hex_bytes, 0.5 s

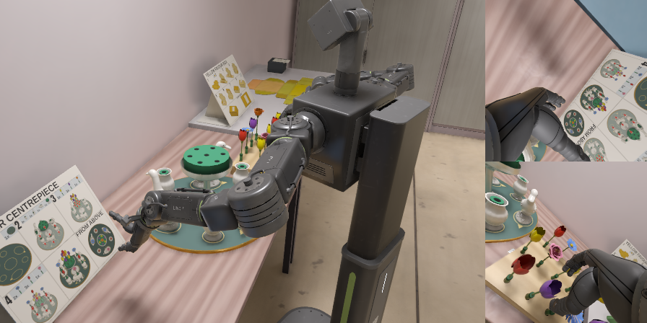R 220 706 1623, 0 100 1, -95 -1 32, 49, tips 13 8 104, 20 71 106, 5 70 106, -8 34 56, -18 33 50. L -303 697 891, -84 22 50, -18 -98 12, 81, tips 13 12 103, 17 -91 104, 4 -92 105, -11 -92 102, -23 -90 84. Base. Camera 864, 1 48 88, 100 -3 0

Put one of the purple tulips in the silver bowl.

82F7FF9D88008008009C080185F8018007927FD80078A7F6800800800800800800800800800800800800000800800800800800800800800800800800800800800800800800800
